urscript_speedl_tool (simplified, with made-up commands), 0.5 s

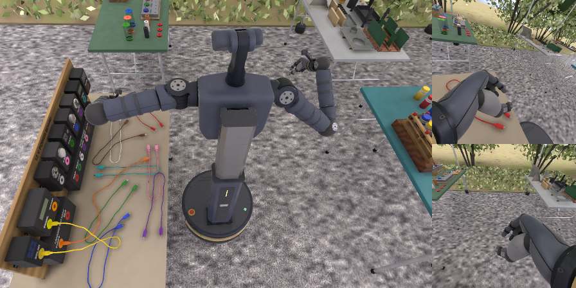R 485 940 1165, -51 85 15, 27 0 96, 13, tips 15 27 124, 16 67 126, 6 43 74, -10 40 66, -22 39 60. L -336 1088 1001, 80 60 -4, -4 -1 -100, 14, tips 16 -26 125, 15 -67 125, 6 -43 74, -10 -40 66, -22 -39 60. Base. Camera 2057, 5 82 56, 100 -6 0

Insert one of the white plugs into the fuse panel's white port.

right: speedl(in_tool([0.000, 0.000, 0.000, 0.00, 0.00, 0.00]), a=5)
right: rq_move(221)
right: set_thumb([0.000, 0.000, 0.000])
right: set_index([0.000, 0.000, 0.000])
right: set_middle([0.000, 0.000, 0.000])
right: set_ring([0.000, 0.000, 0.000])
right: set_little([0.000, 0.000, 0.000])
left: speedl(in_tool([-0.067, -0.054, -0.032, 0.92, -0.09, -0.72]), a=5)
left: rq_move(219)
left: set_thumb([0.000, 0.000, 0.000])
left: set_index([0.000, 0.000, 0.000])
left: set_middle([0.000, 0.000, 0.000])
left: set_ring([0.000, 0.000, 0.000])
left: set_little([0.000, 0.000, 0.000])
set_base([0.000, 0.000, 0.000])
